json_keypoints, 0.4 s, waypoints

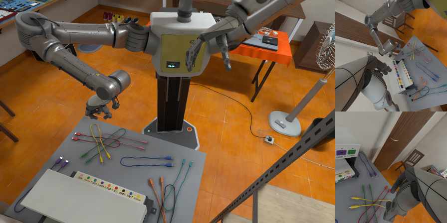R 390 -391 252, -1 0 -100, -4 -100 0, 13, tips 16 30 123, 18 71 124, 7 47 80, -11 43 71. L 441 30 566, 50 0 -86, 13 99 8, 104, tips 9 10 133, 25 -112 135, 7 -113 135, -11 -113 131. Base. Camera 933 -157 923, -65 8 -76, 7 100 4
{"right": {"points": [391.1, -391.1, 371.6, 390.8, -374.5, 251.6, 389.6, -407.1, 251.6], "thumb": [16.3, 30.2, 122.5], "index": [18.3, 71.0, 123.7], "middle": [6.7, 47.1, 80.3], "ring": [-10.8, 43.5, 71.4]}, "left": {"points": [381.0, 29.8, 669.5, 449.8, 91.2, 570.9, 433.2, -30.9, 560.8], "thumb": [8.8, 9.9, 133.1], "index": [24.9, -112.4, 134.9], "middle": [6.5, -112.6, 135.3], "ring": [-11.3, -113.3, 131.3]}, "base": [0.0, 0.0, 0.000]}

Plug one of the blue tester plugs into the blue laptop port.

{"right": {"points": [389.6, -389.8, 372.7, 390.1, -373.2, 252.7, 388.9, -405.7, 252.6], "thumb": [16.1, 29.7, 122.2], "index": [18.2, 71.1, 123.8], "middle": [6.7, 47.1, 80.4], "ring": [-10.8, 42.8, 71.4]}, "left": {"points": [379.9, 31.1, 669.8, 448.6, 92.7, 571.3, 432.2, -29.5, 561.1], "middle": [6.5, -112.5, 135.3]}, "base": [11.3, 74.1, 0.113]}
